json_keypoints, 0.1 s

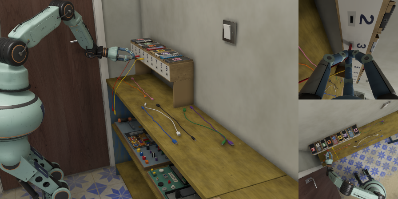R 663 249 938, 91 -36 -22, 1 -51 86, 0, tips 0 -6 148, 5 3 147, -6 4 147. Base. Camera -79 -1633 1460, 38 85 -37, 90 -43 -5
{"arm": {"points": [553.7, 292.7, 963.8, 662.5, 254.5, 928.9, 662.6, 244.4, 946.2], "thumb": [0.0, -6.2, 147.7], "index": [4.9, 3.1, 147.2], "middle": [-5.7, 4.3, 147.1]}, "base": [0.0, 0.0, 0.000]}

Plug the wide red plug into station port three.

{"arm": {"points": [557.5, 292.2, 963.3, 666.2, 256.8, 923.9, 666.5, 241.5, 949.9], "thumb": [0.0, 9.0, 139.3], "index": [-13.3, -7.8, 134.7], "middle": [12.1, -7.0, 134.7]}, "base": [0.1, 0.0, 0.000]}
